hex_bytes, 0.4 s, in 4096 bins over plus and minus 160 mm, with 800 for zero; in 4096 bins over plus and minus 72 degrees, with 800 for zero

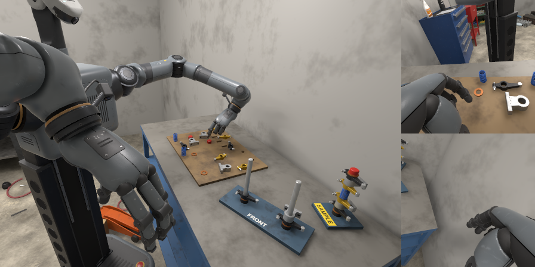R -96 255 249, 0 100 0, 90 0 -44, 96, tips 17 -13 122, 29 106 123, 6 107 125, -18 107 121. L 89 476 989, -25 93 27, 57 -8 81, 41, tips 17 -7 124, 27 -85 125, 6 -43 74, -13 -40 67. Base. Camera 586, 1 44 90, 100 -3 0

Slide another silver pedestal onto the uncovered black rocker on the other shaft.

7FE7F97FF800800800000800800800800800800800800800800800800B599C8A9C6D27A1B3192A800800800800800800800800800800800800800800800
